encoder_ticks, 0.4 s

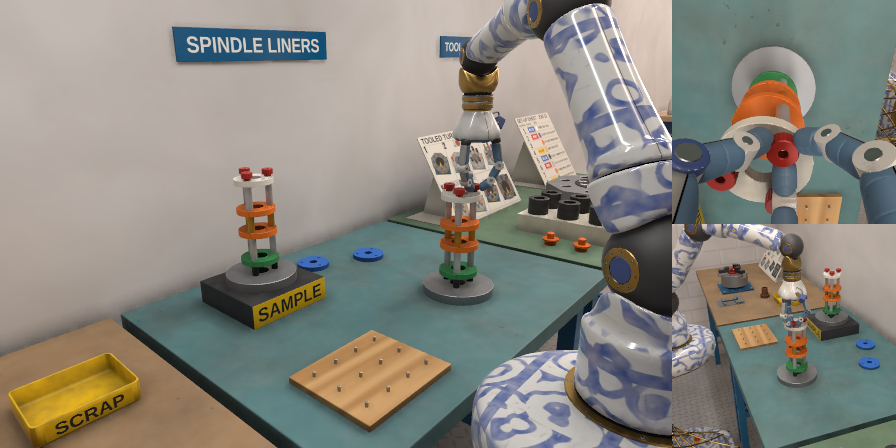R joints 30 29 -11 76 5 75 169, 468 -314 1057, -1 0 -100, -87 50 1, 16, tips 0 -17 146, 14 8 146, -13 8 146. Torso joints 520. Base. Camera -55 589 1289, 69 -66 -29, -70 -71 -4
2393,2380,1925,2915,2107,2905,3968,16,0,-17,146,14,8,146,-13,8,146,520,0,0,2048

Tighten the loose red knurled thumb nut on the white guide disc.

2398,2381,1934,2911,2102,2908,3922,14,0,-18,146,15,8,146,-14,8,146,520,0,0,2048
